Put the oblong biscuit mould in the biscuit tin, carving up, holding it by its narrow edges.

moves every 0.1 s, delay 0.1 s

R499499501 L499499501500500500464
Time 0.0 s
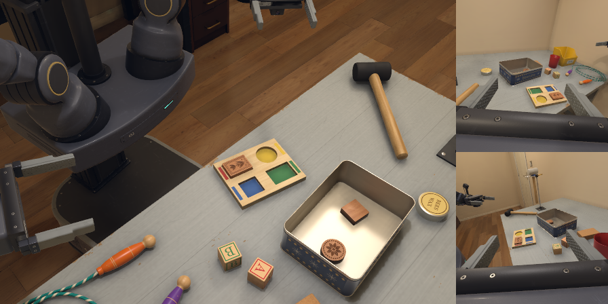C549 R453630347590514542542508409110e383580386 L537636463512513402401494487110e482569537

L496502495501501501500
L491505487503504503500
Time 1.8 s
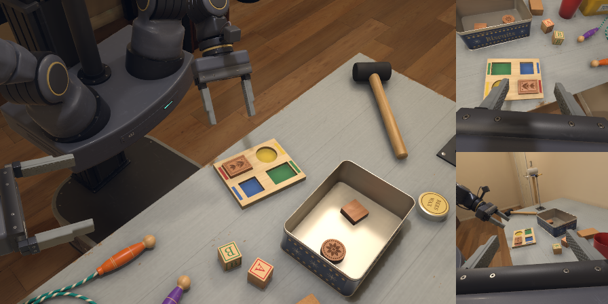C549 R453630347590514542542508409110e383580386 L507661409526573437409496459074e496571508

L503533489507491499500
L503527493503496499500
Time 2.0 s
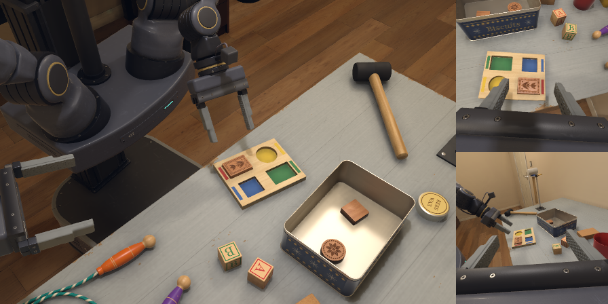C549 R453630347590514542542508409110e383580386 L508669406531576443412499452074e498573498

L502516497
L500506500500500500500
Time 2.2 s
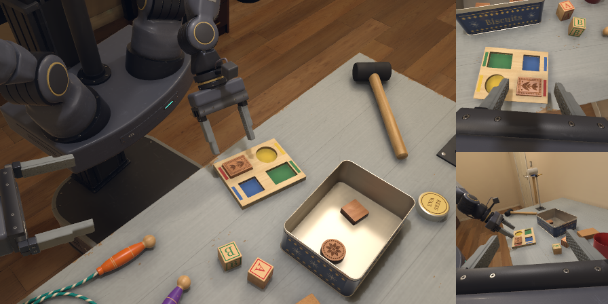C549 R453630347590514542542508409110e383580386 L508673405532577444413500451074e499574494

hold
L500499501
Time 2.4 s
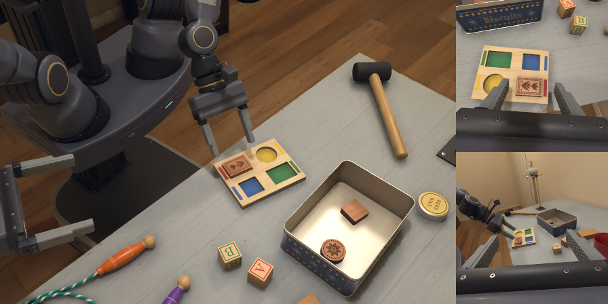C549 R453630347590514542542508409110e383580386 L508673405532577444413500451074e499574494

hold
L502506499
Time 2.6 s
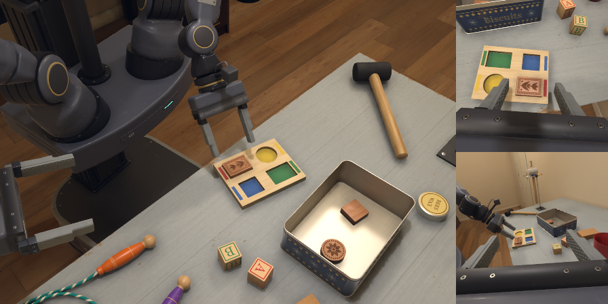C549 R453630347590514542542508409110e383580386 L508673405532577444413500451074e499574494

L504515497
L505521496
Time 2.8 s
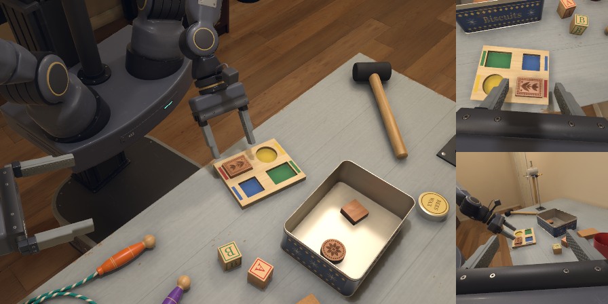C549 R453630347590514542542508409110e383580386 L509676404531577444413500451074e500576492

L505520496
L503516496
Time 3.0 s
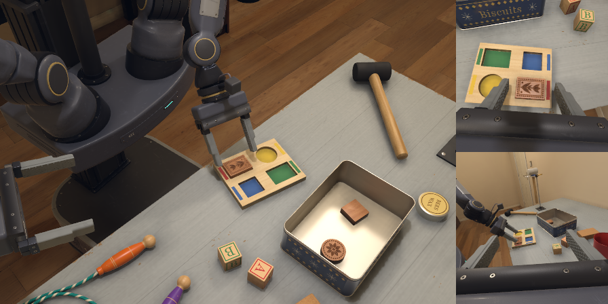C549 R453630347590514542542508409110e383580386 L511682403531577444413500451074e502578488

L502512497
L501507499
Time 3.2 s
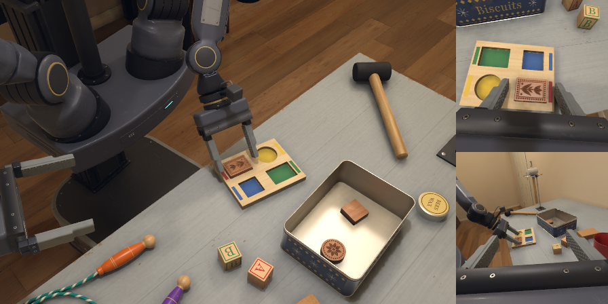C549 R453630347590514542542508409110e383580386 L511684402531577444413500451074e504580485

hold
hold
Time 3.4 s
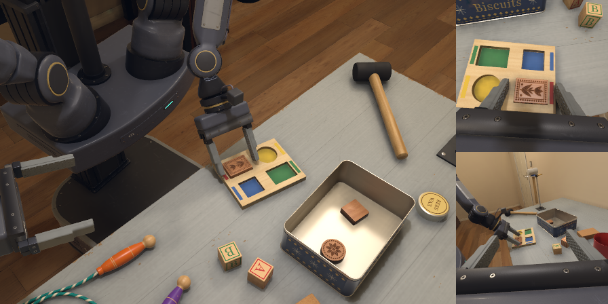C549 R453630347590514542542508409110e383580386 L511685402532577444413500451074e504580485

L499499501499500500460
L499499501499500500460
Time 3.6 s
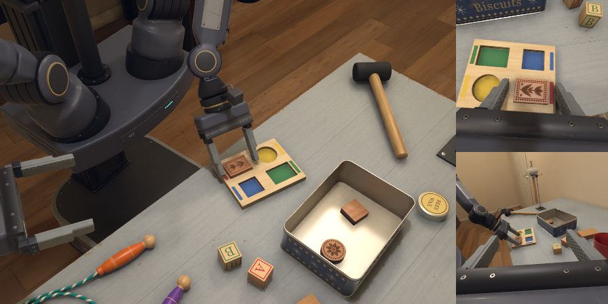C549 R453630347590514542542508409110e383580386 L511684402531576444413500451074e504580485

L500499502500500500460
hold
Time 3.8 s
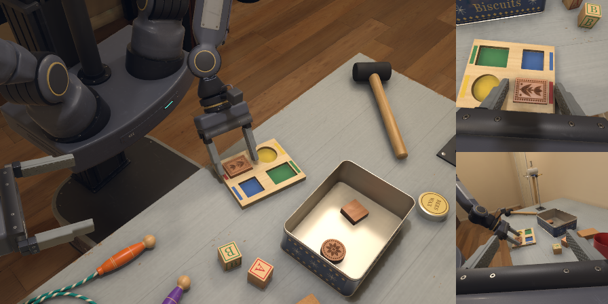C549 R453630347590514542542508409110e383580386 L511684402531576444413500451060e504580485

L500499501500500500460
L500500501500500500490
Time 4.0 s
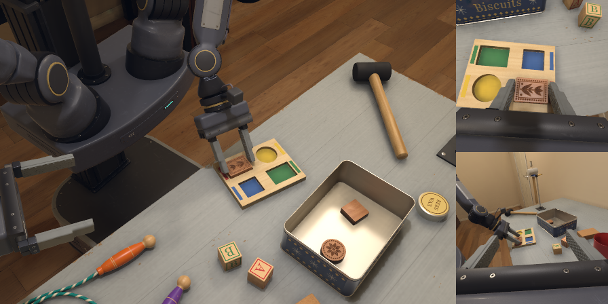C549 R453630347590514542542508409110e383580386 L511684402531576444413500451054e504580485

L500500501500500500490
L500500501500500500490
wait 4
L500495501
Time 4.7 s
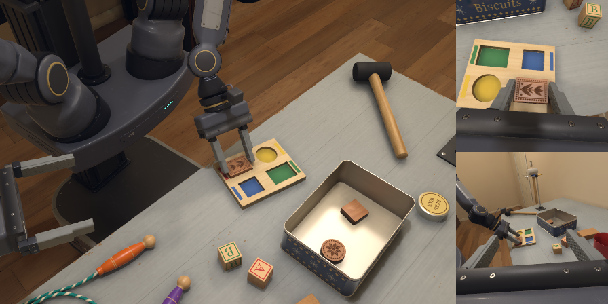C549 R453630347590514542542508409110e383580386 L511684402531577444413500451054e504580485

L500489501
L501480499
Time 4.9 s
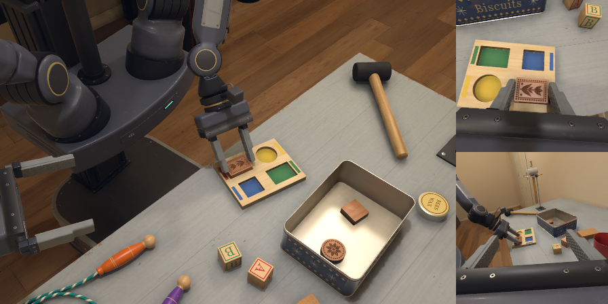C549 R453630347590513542542508409110e383580386 L511682402531577444413500451054e503579486

L504472498
L509462495
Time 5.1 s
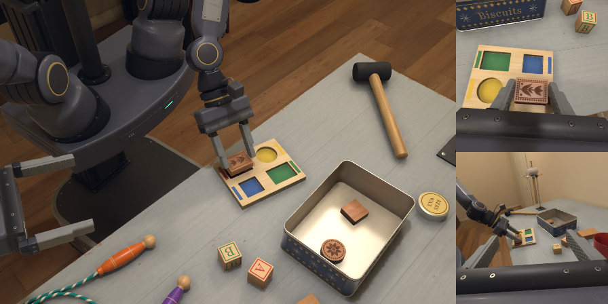C549 R453630347590513542542508409110e383580386 L512675401532577444413500451054e501577490

L515457491500499500500
L525462484500498500500
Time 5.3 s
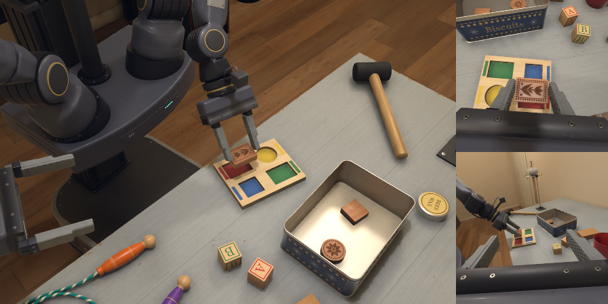C549 R452630347590513542542508409110e383580386 L516666399532577444413500450054e500575494

L535471477500497500500
L541482473500497500500
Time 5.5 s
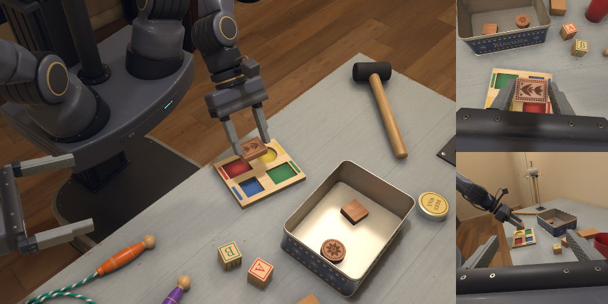C549 R453630347590514542542508409110e383580386 L522662395533577445414500448054e503576494

L543489472500497499500
L544494472
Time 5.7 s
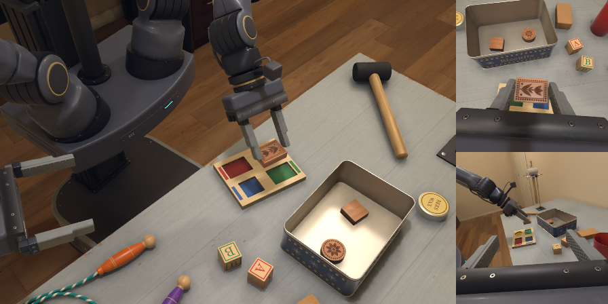C549 R453630347590514542542508409110e383580386 L531659388534577446415500447054e507580491

L545496471499498499500
L544498471499497500500
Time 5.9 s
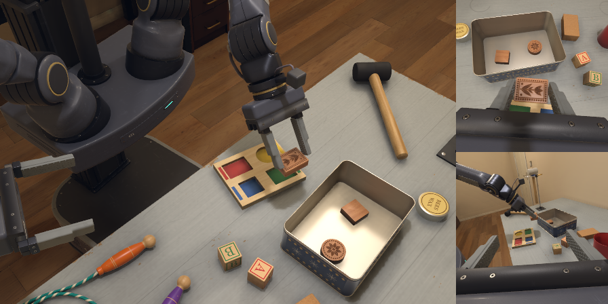C549 R453630347590514542542508409110e383580386 L543659380535577447416500445054e512585486

L544500471499497500500
L544501471499497499500
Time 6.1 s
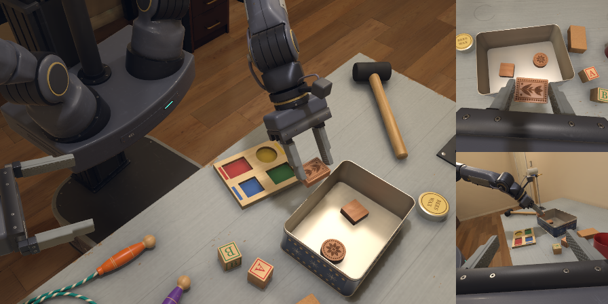C549 R453630347590514542542508409110e383580386 L550659375536577447417500444054e516591481

L544503471500497499500
L542505472
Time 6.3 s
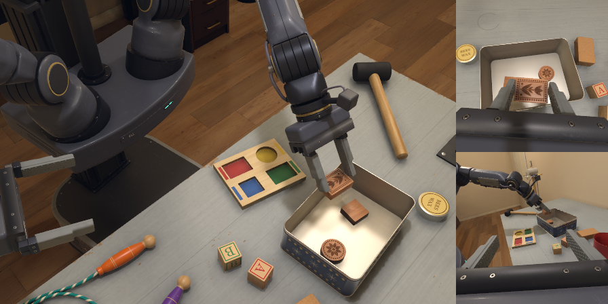C549 R453630347590514542542508409110e383580386 L560659369537577448419500442054e519599474

L539507475499498499500
L530507481
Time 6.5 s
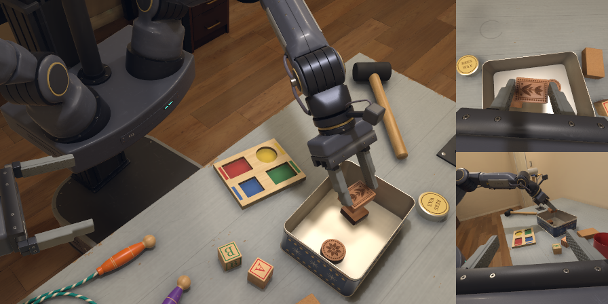C549 R453630347590514542542508409110e383580386 L568661364538577449419500441054e521608468

L520507486
L509504493
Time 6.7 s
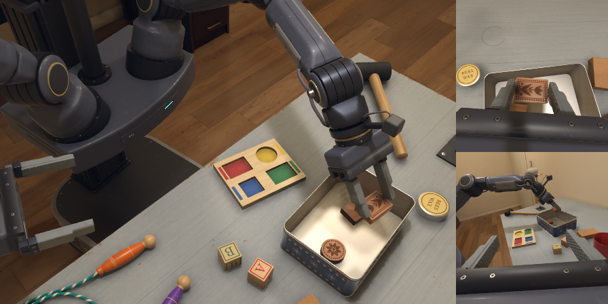C549 R453630347590514542542508409110e383580386 L573663361538577448420500441054e521614464

L502501499500500500500
hold
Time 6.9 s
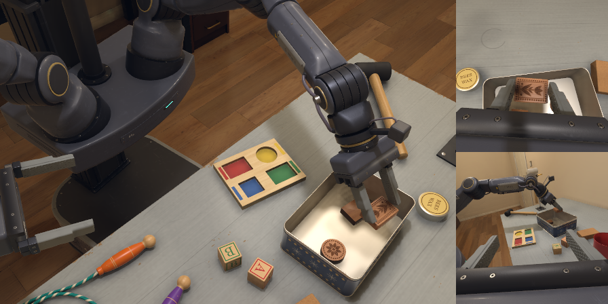C549 R453630347590514542542508409110e383580386 L574664360538577448420500441054e521615463

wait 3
L499498502
hold
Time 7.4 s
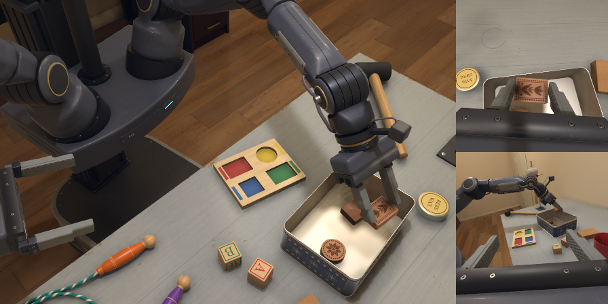C549 R453630347590514542542508409110e383580386 L574664360538577449420500441054e521615463

hold
hold
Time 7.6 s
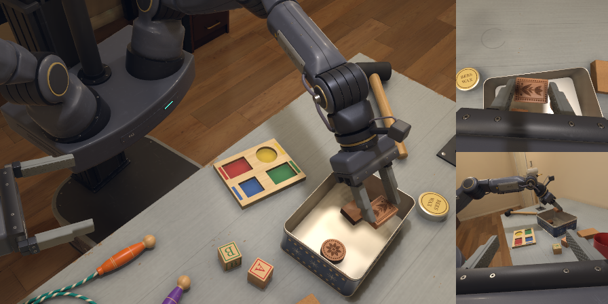C549 R453630347590514542542508409110e383580386 L574663360538577449420500441054e521615463

L500507502
L500516502
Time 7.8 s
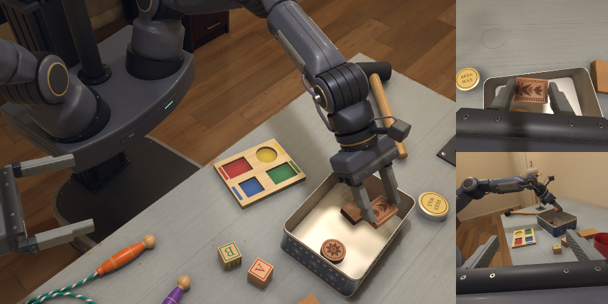C549 R453630347590513542542508409110e383580386 L574665360538577449420500441054e521615463

L500525501
L500530501
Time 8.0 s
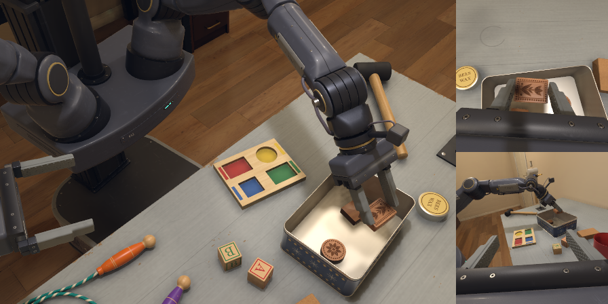C549 R453630347590514542542508409110e383580386 L574670360538577449420500441054e522616463

L500532501
L500530502499500500500
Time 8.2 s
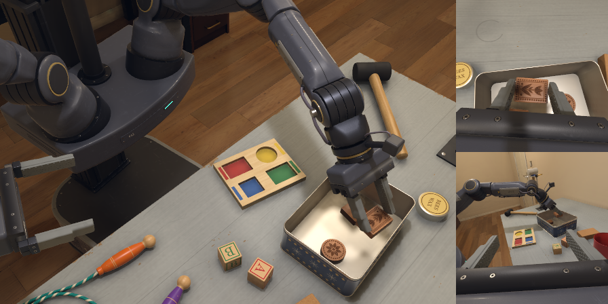C549 R453630347590514542542508409110e383580386 L574675360538577449420500441054e523619463

L500520501
L500513501
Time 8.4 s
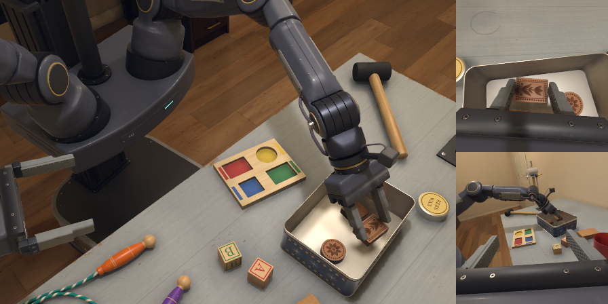C549 R453630347590514542542508409110e383580386 L574682360538576448420500441054e524621463

L499509501
L500506502
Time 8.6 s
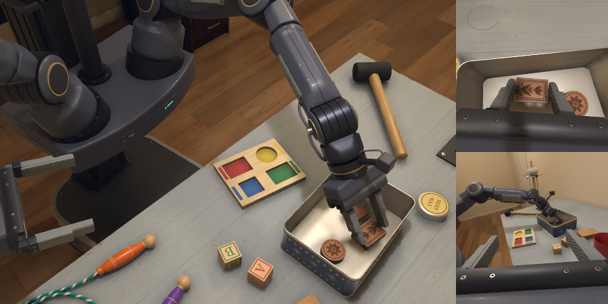C549 R453630347590514542542508409110e383580386 L574684360538576448419500441054e524622462

L500503502
hold
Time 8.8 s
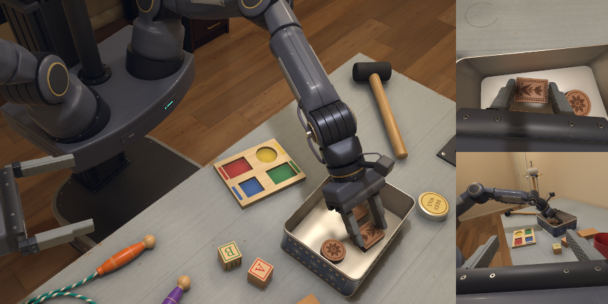C549 R453630347590514542542508409110e383580386 L574685360538576448419500441054e524622462

hold
L500500501500499500510
hold
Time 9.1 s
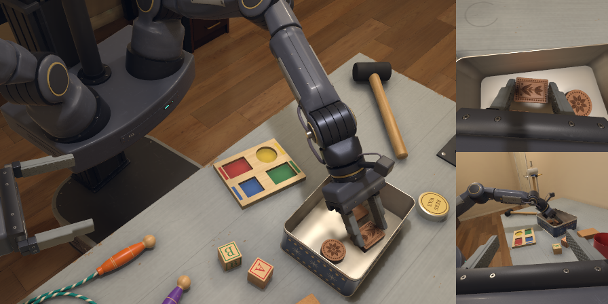C549 R453630347590514542542508409110e383580386 L574685360539576448420500440054e524622462

hold
hold
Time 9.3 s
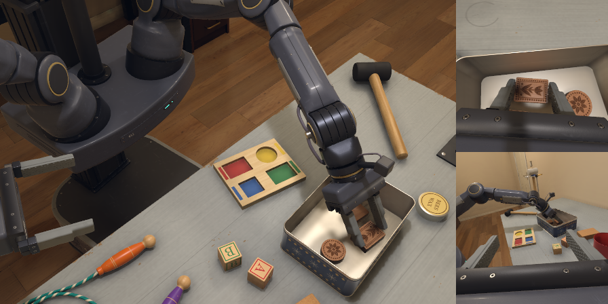C549 R453630347590514542542508409110e383580386 L574685360539576448420500440063e524622462

hold
hold
L499495502
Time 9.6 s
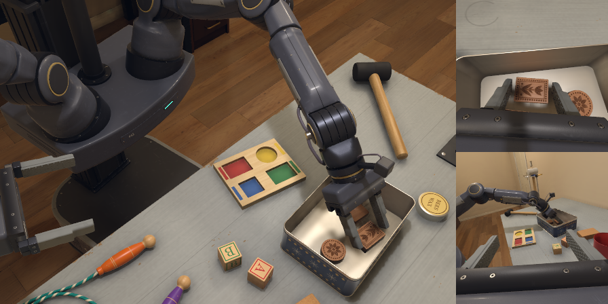C549 R453630347590514542542508409110e383580386 L574685360539576448420500440064e524622462

L499488502
L499477502
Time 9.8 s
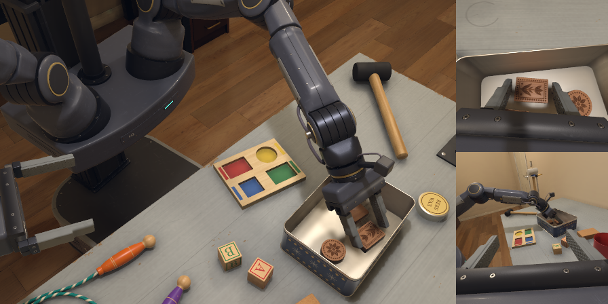C549 R453630347590514542542508409110e383580386 L574684360539576448420500440064e524621462

L498465503
L496455506500500500540
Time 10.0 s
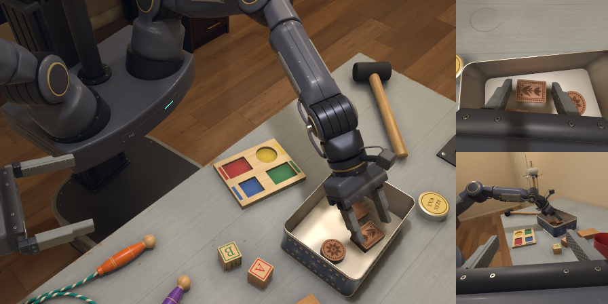C549 R453630347590513542542508409110e383580386 L574674361539576448420500440064e523618463

L493448510500501500540e493472511
L490448514500501500540
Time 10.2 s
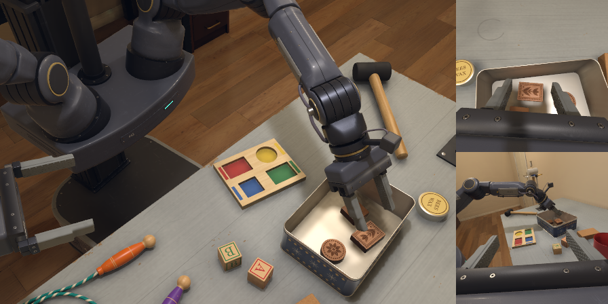C549 R453630347590513542542508409110e383580386 L572664363538576448420500441079e522612466

L488449518500500500538
L488457518
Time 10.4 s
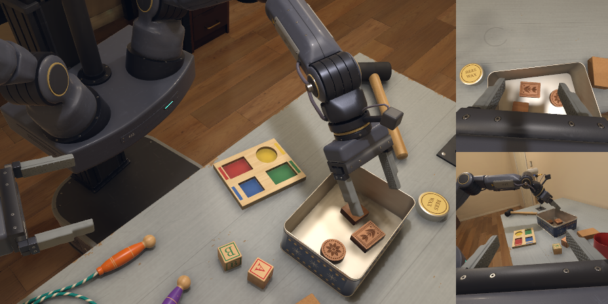C549 R453630347590513542542508409110e383580386 L570656366539576448420500440101e521605470

L489468515
L493481511
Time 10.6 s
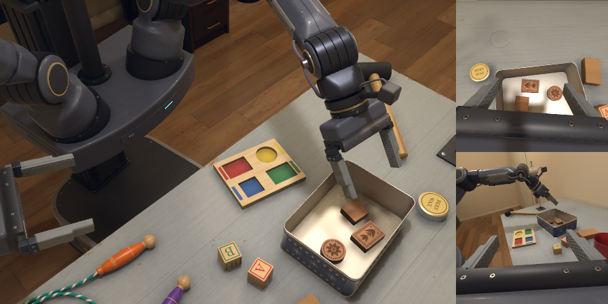C549 R453630347590513542542508409110e383580386 L568648369539576448420500440108e520600474

L497492506
hold
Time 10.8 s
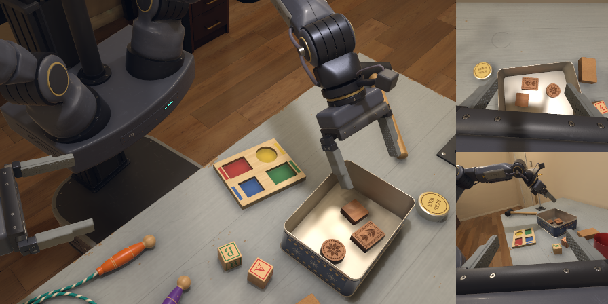C549 R453630347590513542542508409110e383580386 L567647370539576448420500440110e519599475

hold
hold
